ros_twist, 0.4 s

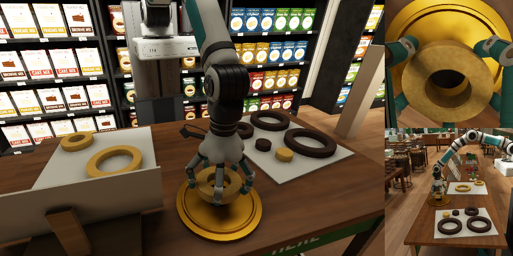R 705 -15 78, 0 0 -100, 23 97 0, 113, tips 0 -69 147, 58 -20 146, 37 50 147, -37 51 147, -58 -20 146. Base. Camera 1014 -206 431, -82 32 -48, 37 93 -1

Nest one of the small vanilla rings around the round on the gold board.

twist: {linear: {x: 0.004, y: -0.001, z: -0.028}, angular: {x: 0.00, y: 0.00, z: 0.00}}
gripper: {position: 0.098}
thumb: {thumb_x: 0.000, thumb_y: 0.000, thumb_z: 0.000}
index: {index_x: 0.000, index_y: 0.000, index_z: 0.000}
middle: {middle_x: 0.000, middle_y: 0.000, middle_z: 0.000}
ring: {ring_x: 0.000, ring_y: 0.000, ring_z: 0.000}
little: {little_x: 0.000, little_y: 0.000, little_z: 0.000}
cmd_vel: {linear: {x: 0.000, y: 0.000}, angular: {z: 0.000}}
